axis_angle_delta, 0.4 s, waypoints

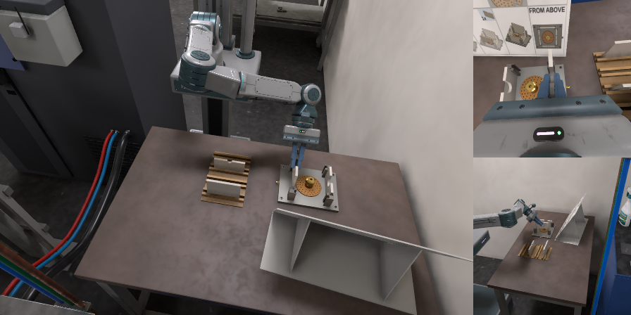R 522 408 929, 73 1 -68, 1 -100 0, 8. Base. Camera 1125 284 1624, -65 -7 -76, -17 98 5

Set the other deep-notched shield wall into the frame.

position: 0.0 0.1 -0.7; rotation: -0.68 -0.32 -0.66 0.7; gripper: 0.0
base: 0.0 0.0 0.0
